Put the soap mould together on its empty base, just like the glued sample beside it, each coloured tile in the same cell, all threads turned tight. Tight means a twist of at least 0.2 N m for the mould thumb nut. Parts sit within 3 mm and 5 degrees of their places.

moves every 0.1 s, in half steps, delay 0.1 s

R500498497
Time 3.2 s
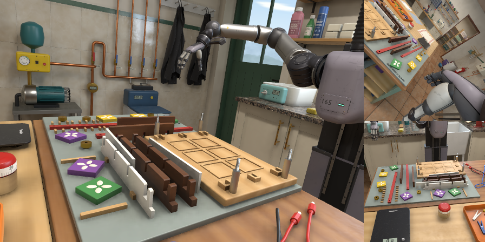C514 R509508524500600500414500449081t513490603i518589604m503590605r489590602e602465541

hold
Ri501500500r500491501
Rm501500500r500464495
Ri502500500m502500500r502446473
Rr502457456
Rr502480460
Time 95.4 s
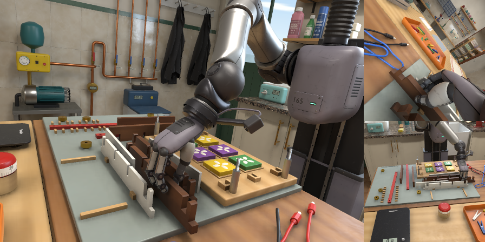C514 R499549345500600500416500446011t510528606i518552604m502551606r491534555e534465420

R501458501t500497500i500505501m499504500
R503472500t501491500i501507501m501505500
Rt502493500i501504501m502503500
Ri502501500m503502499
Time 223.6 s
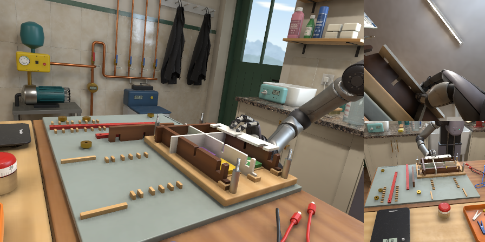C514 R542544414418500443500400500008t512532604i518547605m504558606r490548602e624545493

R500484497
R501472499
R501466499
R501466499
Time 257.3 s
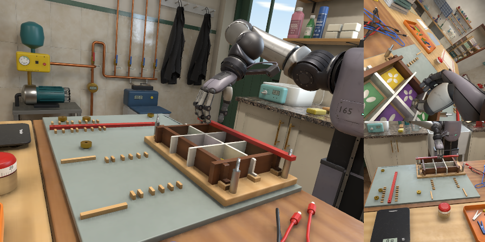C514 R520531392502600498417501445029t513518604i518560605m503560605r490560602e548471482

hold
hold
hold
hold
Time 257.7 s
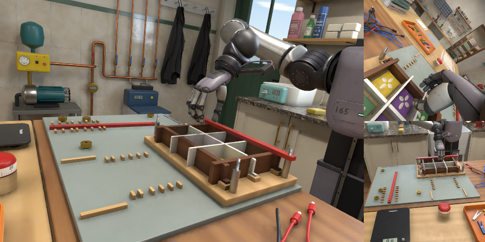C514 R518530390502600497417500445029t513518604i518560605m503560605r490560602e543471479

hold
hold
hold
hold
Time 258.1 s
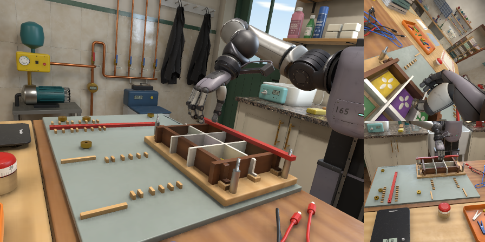C514 R517530390502600498417500445029t513518604i518560605m503560605r490560602e543471478

R493500507500506500500
R476500516500516500500
R454502533501530499500
R435504547503544500500
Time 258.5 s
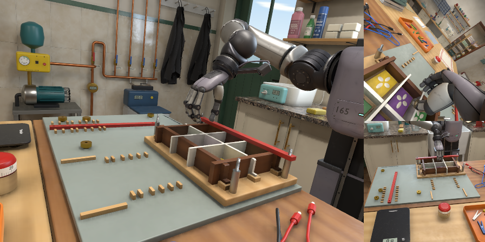C514 R515531392502600497414500450029t513518604i518560605m503560605r490560602e543472479

R419504562503554500500
R408506569503562500500
R404506573503564500500
R402506574503566500500
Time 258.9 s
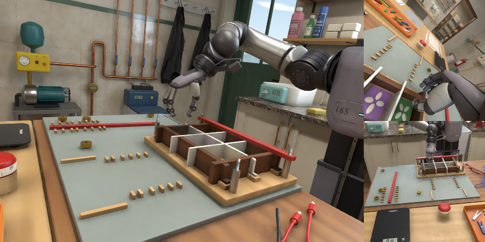C514 R500532403502600498402502481029t513518604i518560605m503560605r490560602e544473480

R402504574503564500500
R402506574504564502500
R403506571503564503500
R403506571503566503500e474496459
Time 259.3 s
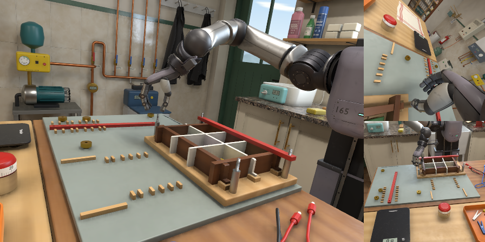C514 R482533417502600499402502521029t513518604i518560605m503560605r490560602e542472477

R403504571501566501500
R404504573503564500500
R404504573503564503500
R404506573503564503500
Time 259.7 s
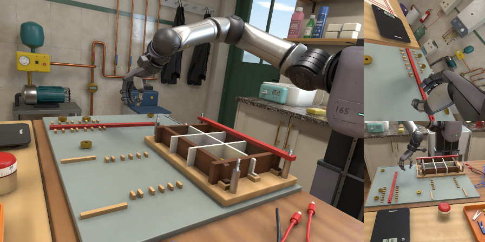C514 R464534430501600499419502559029t513518604i518560605m503560605r490560602e537471469

R410518567503560503500
R419534559501554501500
R442560541501538501500
R466578522501522501500
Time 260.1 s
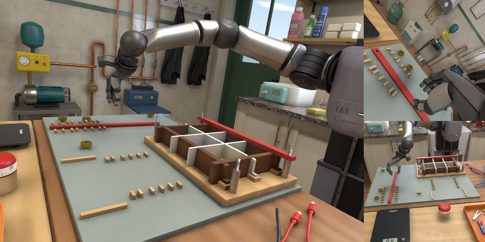C514 R447539442501600500446500584029t513518604i518560605m503560605r490560602e530476454

R488576508
R497556503
R503530500
hold
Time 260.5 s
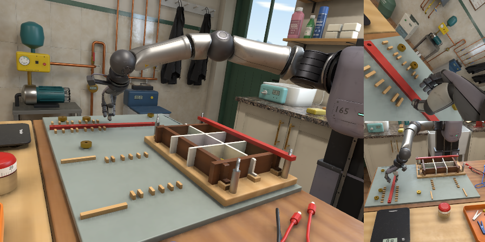C514 R444551444501600501451500587029t513518604i518560605m503560605r490560602e526487446

hold
R501498499
hold
hold
hold
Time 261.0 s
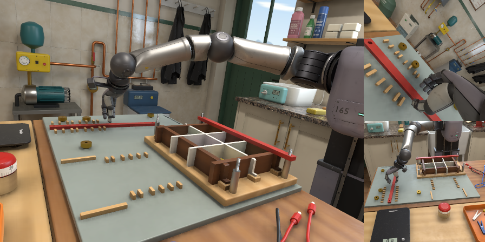C514 R444552444500600501451500587029t513518604i518560605m503560605r490560602e526487446

hold
hold
R503496500
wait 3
R504508502
R504518502
R504528502
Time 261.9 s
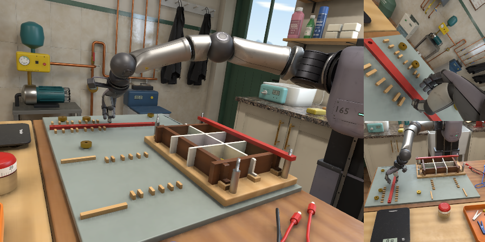C514 R444553444500600501451500587029t513518604i518560605m503560605r490560602e526487446

R503526500
R503518500
hold
hold
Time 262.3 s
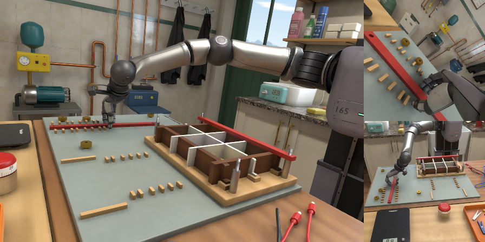C514 R444557444500600501451500587029t513518604i518560605m503560605r490560602e526490446

R503496500
R501494499
hold
hold
hold
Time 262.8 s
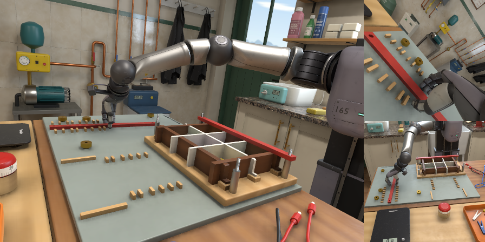C514 R444557444500600501451500587029t513518604i518560605m503560605r490560602e526490446

R503496500
hold
Rt501505500i500494500m500494500
Rt501509500i500491500m500493500
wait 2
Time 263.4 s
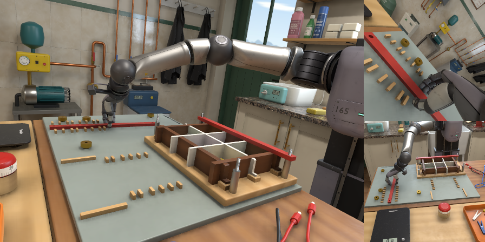C514 R444557444500600501451500587020t513522604i518555606m503555605r490560602e526490446

Rt500504500i500497499
Rt500506500i500496499m501498500
Rt500509500i500494499m501497500
Rt500510499i500493499m501496500
Rt500512497i500492498m500495499
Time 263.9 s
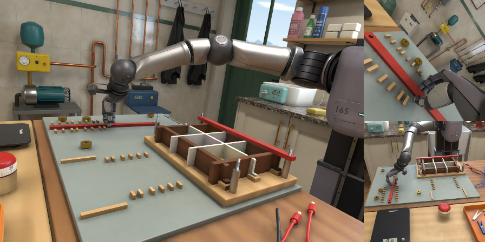C514 R444556444500600501451500587015t513526606i518552606m504553606r490560602e526490446

Rt500513495i499491496
hold
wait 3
R503480500
R503460500
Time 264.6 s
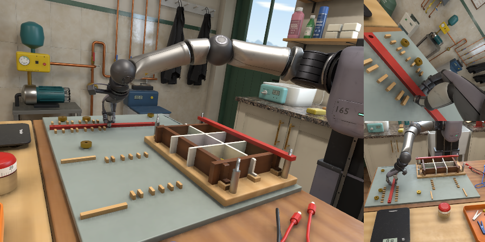C514 R444557444500600501451500587014t513526605i517552605m504552606r490560602e526490446

R501428499
R504404499
R504390496
R509388495500498500500
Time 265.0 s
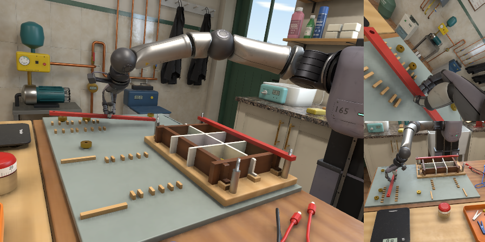C514 R444547444500600501451500587014t513526605i517552605m504552606r490560602e527484447

R522396480500486500500
R542410463500470500500
R567438443500454500500
R585468427500440500500
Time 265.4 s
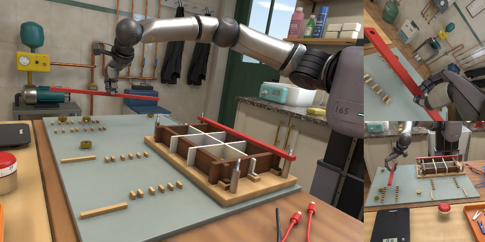C514 R447528441500600501444500583014t513526605i517552605m504552606r490560602e530474453

R594488416499434499500
R596496412499430499500
R597498411499430499500
R597498411499430499500
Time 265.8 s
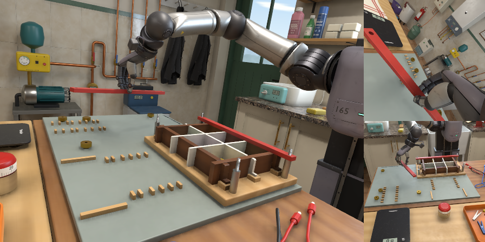C514 R463524428500600501417500555014t513526605i517552605m504552606r490560602e537468466

R597498411499430499500
R596498412499430499500
R596500412499430499500
R596500412499430499500
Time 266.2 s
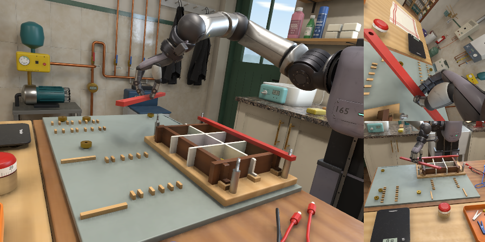C514 R480524412500600500401500515014t513526605i517552605m504552606r490560602e541468474

R596500412499430499500
R596500412500430500500
R591506416500434500500e493500490
R581516425499440499500
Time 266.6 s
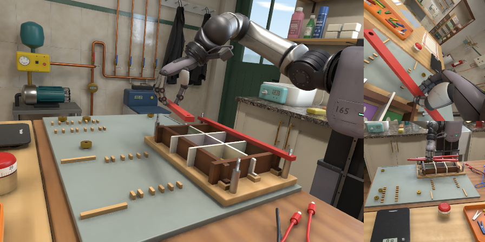C514 R497524397500600500404500472014t513526605i517552605m504552606r490560602e542468475

R554530449499460499500
R527538473500478497500
R509530489
hold
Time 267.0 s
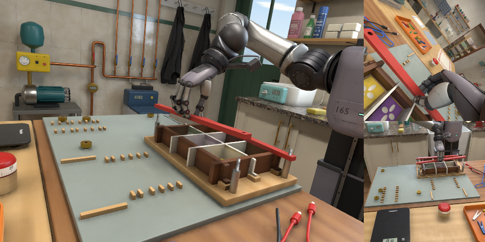C514 R508529387500600500416500446014t513526605i517552605m504552606r490560602e541468472

R501502499
hold
hold
hold
